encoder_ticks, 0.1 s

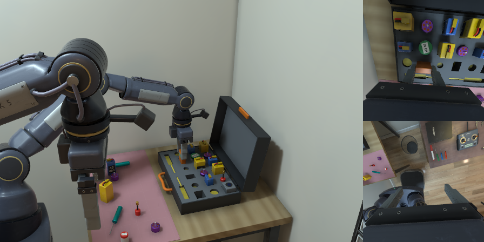R joints -81 16 -85 66 -5 111 -5, 366 -253 1255, 0 0 -100, 0 -100 0, 110. L joints 23 50 6 52 -25 72 -3, 592 435 880, 0 0 -100, 17 -99 0, 39. Torso joints 479. Base. Camera 444 -771 1669, 10 87 -47, 99 -12 0
1122,2226,1080,2803,1994,3311,1991,110,2307,2619,2119,2644,1764,2870,2016,39,479,0,0,2048

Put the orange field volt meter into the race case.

1121,2226,1080,2803,1994,3311,1991,110,2310,2624,2118,2650,1763,2858,2017,29,479,0,0,2048
